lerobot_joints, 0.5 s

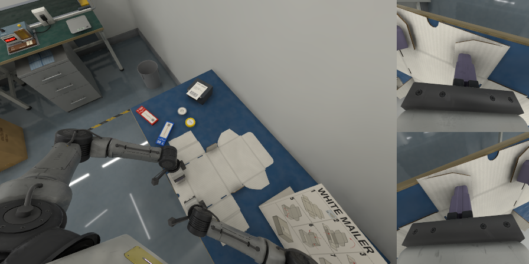R joints 26 18 -97 110 10 -71 130, 209 57 23, 20 32 -93, 48 79 37, 0. L joints 28 48 -78 109 60 -60 26, 282 174 23, -19 -32 -93, 48 79 -37, 0. Torso joints 492. Base. Camera 214 30 819, 37 21 -90, 48 -88 0
{"right_j1.pos": 26.3, "right_j2.pos": 18.2, "right_j3.pos": -96.9, "right_j4.pos": 109.5, "right_j5.pos": 9.9, "right_j6.pos": -71.5, "right_j7.pos": 130.3, "right_grip.pos": 0, "left_j1.pos": 27.7, "left_j2.pos": 48.2, "left_j3.pos": -77.8, "left_j4.pos": 109.1, "left_j5.pos": 59.7, "left_j6.pos": -60.2, "left_j7.pos": 25.5, "left_grip.pos": 0, "t1.pos": 492.0, "forward.pos": 0.0, "left.pos": 0.0, "turn_left.pos": 0.0}

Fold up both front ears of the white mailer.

{"right_j1.pos": 32.2, "right_j2.pos": 23.0, "right_j3.pos": -93.6, "right_j4.pos": 118.9, "right_j5.pos": 21.9, "right_j6.pos": -81.9, "right_j7.pos": 127.6, "right_grip.pos": 0, "left_j1.pos": 34.7, "left_j2.pos": 46.7, "left_j3.pos": -76.2, "left_j4.pos": 112.2, "left_j5.pos": 57.6, "left_j6.pos": -70.7, "left_j7.pos": 31.1, "left_grip.pos": 0, "t1.pos": 491.8, "forward.pos": 0.1, "left.pos": -0.1, "turn_left.pos": 0.0}
